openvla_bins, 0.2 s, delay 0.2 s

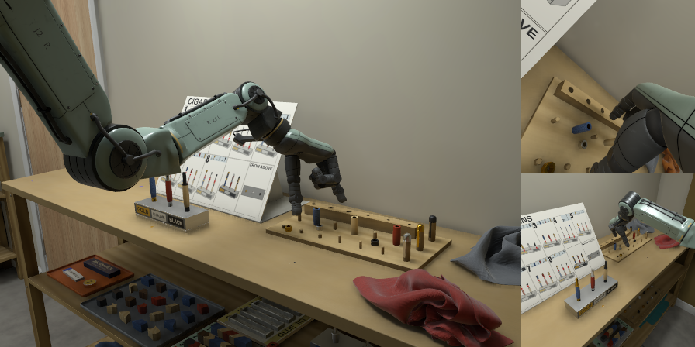R 125 59 1077, 24 97 -4, 87 -20 45, 67, tips 19 -2 150, 19 115 151, 8 52 89, -13 49 80. Camera 414, -4 -97 -26

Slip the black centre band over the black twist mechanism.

128 128 128 128 128 128 182 128 128 128 128 129 128 128 128 128 128 128 128
